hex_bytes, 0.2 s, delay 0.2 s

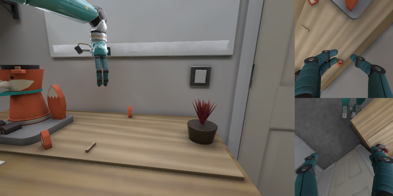R 317 -181 26, 0 100 0, -69 0 72, 126, tips 0 -75 146, 12 74 147, -12 74 147. L -183 59 547, 1 100 -5, -44 4 90, 32, tips 0 26 145, 12 -23 147, -12 -23 147. Base. Head 46 13. Camera 226, 0 22 97, 100 0 0

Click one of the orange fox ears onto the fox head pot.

8008008008008008000008008008008008008008008008006F87748E880F7D64A1BF7800800800800800800800800800800800800800800
